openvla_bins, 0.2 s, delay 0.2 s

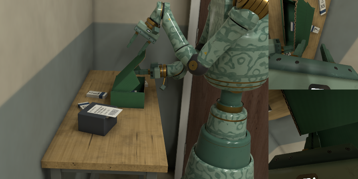R 9 -88 1503, -99 4 9, -8 30 -95, 2. L 1 -185 1359, -58 75 30, -81 -56 -16, 49. Base. Camera 542, 3 -94 -35

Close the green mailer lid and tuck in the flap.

128 128 128 128 128 128 7 133 142 133 129 127 130 115 128 128 128
